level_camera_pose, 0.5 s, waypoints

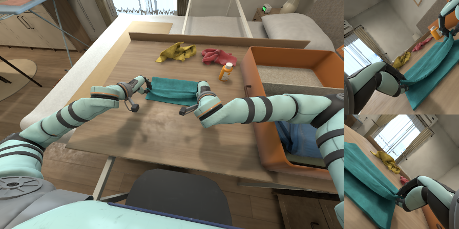R 106 386 329, 5 89 44, 12 -45 89, 1, tips 12 35 102, 18 49 104, 4 48 104. L -115 384 356, 30 89 35, -33 44 -83, 1, tips 11 -33 104, 17 -47 105, 4 -46 104. Base. Head 9 49. Camera 426, -2 86 51, 100 3 0
R527596332505589544512455589001t500500500i500500500m500500500 L471596339530589535467544417001t500500500i500500500m500500500 B500500500 E500500

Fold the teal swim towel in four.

R527596332505590544512456589000t502509496i499493497m500497499 L471596339530589535467544417000t503486494i499510496m500504498
